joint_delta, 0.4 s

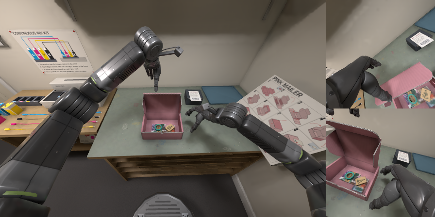R joints 41 52 -42 122 50 -65 64, 462 -148 123, 0 47 -88, 100 0 0, 96, tips 15 -8 124, 23 102 125, 6 104 125, -10 40 65, -22 39 60. L joints 87 11 -58 78 47 -100 52, 587 27 281, -5 1 -100, -100 0 5, 96, tips 15 10 123, 21 -98 126, 4 -104 125, -13 -104 122, -28 -103 103. Torso joints 282. Base. Head -1 42. Camera 100 -2 576, 71 -1 -70, -1 -100 0

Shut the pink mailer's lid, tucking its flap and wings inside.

R511456480474468491505471t500514501i500485500m500487500r500500500l501499499 L523504469475551512506465t500477501i500512499m500521500r500521500l500516506 B500500500 E499500
